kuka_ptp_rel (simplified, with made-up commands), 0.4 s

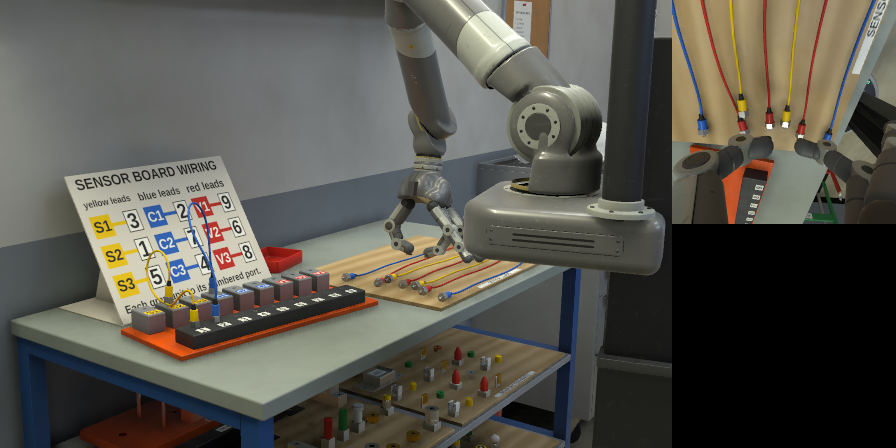R joints 13 45 -44 117 38 57 83, 374 -312 83, 3 17 -99, -98 18 0, 24, tips 0 -25 158, 30 124 157, 0 23 160, -30 124 157. Torso joints 865. Base. Camera -159 1385 506, 38 -90 -20, -92 -39 1

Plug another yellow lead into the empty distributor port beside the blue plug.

PTP_REL {A1 0.60, A2 0.38, A3 -0.19, A4 0.03, A5 0.73, A6 0.30, A7 0.65}
GRIP(24.6)
